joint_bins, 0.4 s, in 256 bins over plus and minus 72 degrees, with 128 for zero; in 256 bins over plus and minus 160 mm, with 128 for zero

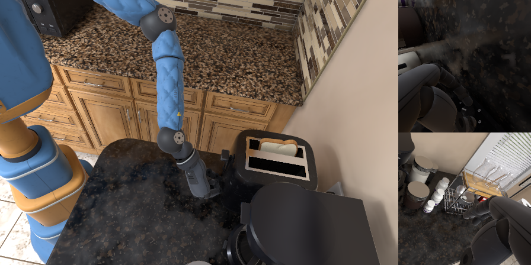R joints 103 9 -90 108 -114 93 -82, 430 43 417, 0 0 -100, 100 0 0, 96, tips 17 -13 122, 29 106 123, 6 107 125, -18 107 121. L joints 43 47 -79 74 8 -45 4, 535 453 43, 25 78 -57, -74 54 41, 7, tips 16 -30 123, 25 -62 124, 6 -45 64, -14 -43 57. Torso joints 642. Camera 723 180 700, -45 41 -79, 58 81 8

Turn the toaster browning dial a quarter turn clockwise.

128 128 128 128 128 128 128 255 128 128 128 128 128 128 128 128 128 128 128 128 138 113 121 111 145 108 101 0 128 128 128 128 128 128 128 128 128 128 128 128 128
